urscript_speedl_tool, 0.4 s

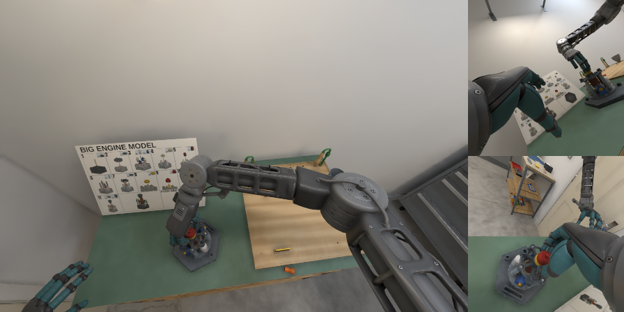R -137 569 155, 0 100 0, -54 0 -84, 36, tips 15 21 124, 24 72 126, 6 72 125, -10 40 66. L -390 571 16, 34 64 68, -27 76 -58, 96, tips 15 12 123, 21 -106 124, 4 -106 125, -13 -107 122. Base. Camera 721, 0 78 62, 100 0 0

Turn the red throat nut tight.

speedl(in_tool([0.000, 0.003, -0.001, -0.01, -0.01, -2.07]), a=5) # right
rq_move(159) # right
set_thumb([0.000, 0.000, 0.000]) # right
set_index([0.000, 0.000, 0.000]) # right
set_middle([0.000, 0.000, 0.000]) # right
set_ring([0.000, 0.000, 0.000]) # right
speedl(in_tool([0.000, 0.000, 0.000, 0.00, 0.00, 0.00]), a=5) # left
rq_move(0) # left
set_thumb([0.000, 0.000, 0.000]) # left
set_index([0.000, 0.000, 0.000]) # left
set_middle([0.000, 0.000, 0.000]) # left
set_ring([0.000, 0.000, 0.000]) # left
set_base([0.000, 0.000, 0.000])
